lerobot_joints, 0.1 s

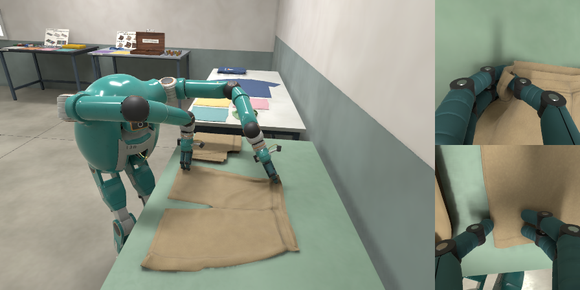R joints 126 15 -97 98 -82 66 -15, 332 134 818, 0 0 -100, 54 -84 0, 34, tips 0 -26 146, 12 25 146, -12 25 146. L joints 103 65 -92 81 -114 48 6, 713 295 840, 57 6 -82, 57 -75 34, 0, tips 0 5 145, 12 -5 147, -12 -5 147. Torso joints 410. Base. Camera 1178 -589 1479, -60 66 -45, 73 68 3
{"right_j1.pos": 126.2, "right_j2.pos": 14.7, "right_j3.pos": -96.6, "right_j4.pos": 98.2, "right_j5.pos": -82.0, "right_j6.pos": 65.9, "right_j7.pos": -15.5, "right_grip.pos": 27, "right_thumb_x.pos": 0.0, "right_thumb_y.pos": -26.3, "right_thumb_z.pos": 145.6, "right_index_x.pos": 11.5, "right_index_y.pos": 24.8, "right_index_z.pos": 146.4, "right_middle_x.pos": -11.5, "right_middle_y.pos": 24.9, "right_middle_z.pos": 146.5, "left_j1.pos": 103.3, "left_j2.pos": 64.9, "left_j3.pos": -92.2, "left_j4.pos": 81.1, "left_j5.pos": -113.7, "left_j6.pos": 48.1, "left_j7.pos": 6.5, "left_grip.pos": 0, "left_thumb_x.pos": 0.0, "left_thumb_y.pos": 5.4, "left_thumb_z.pos": 145.4, "left_index_x.pos": 11.5, "left_index_y.pos": -5.5, "left_index_z.pos": 147.0, "left_middle_x.pos": -11.5, "left_middle_y.pos": -5.1, "left_middle_z.pos": 146.6, "t1.pos": 410.0, "forward.pos": 0.0, "left.pos": 0.0, "turn_left.pos": 0.0}

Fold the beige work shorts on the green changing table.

{"right_j1.pos": 125.8, "right_j2.pos": 14.5, "right_j3.pos": -96.9, "right_j4.pos": 97.9, "right_j5.pos": -82.4, "right_j6.pos": 65.6, "right_j7.pos": -15.5, "right_grip.pos": 28, "right_thumb_x.pos": 0.0, "right_thumb_y.pos": -26.7, "right_thumb_z.pos": 145.7, "right_index_x.pos": 11.5, "right_index_y.pos": 26.3, "right_index_z.pos": 147.0, "right_middle_x.pos": -11.5, "right_middle_y.pos": 25.7, "right_middle_z.pos": 147.2, "left_j1.pos": 103.3, "left_j2.pos": 64.9, "left_j3.pos": -92.2, "left_j4.pos": 81.0, "left_j5.pos": -113.6, "left_j6.pos": 48.1, "left_j7.pos": 6.3, "left_grip.pos": 0, "left_thumb_x.pos": 0.0, "left_thumb_y.pos": -24.2, "left_thumb_z.pos": 125.8, "left_index_x.pos": 11.5, "left_index_y.pos": 18.4, "left_index_z.pos": 133.0, "left_middle_x.pos": -11.5, "left_middle_y.pos": 19.2, "left_middle_z.pos": 132.8, "t1.pos": 409.8, "forward.pos": 0.0, "left.pos": 0.0, "turn_left.pos": 0.0}
